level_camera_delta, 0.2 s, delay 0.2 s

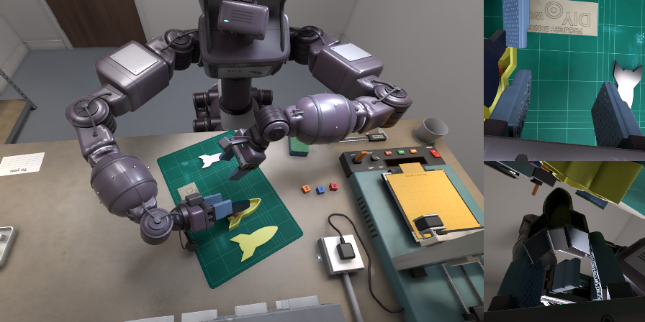R -28 592 239, 85 28 45, -51 62 59, 45. L -8 554 336, -57 79 -23, -37 1 93, 59. Camera 682, 4 84 54, 100 -4 0

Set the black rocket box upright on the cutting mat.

R486517520440479471490 L500500500
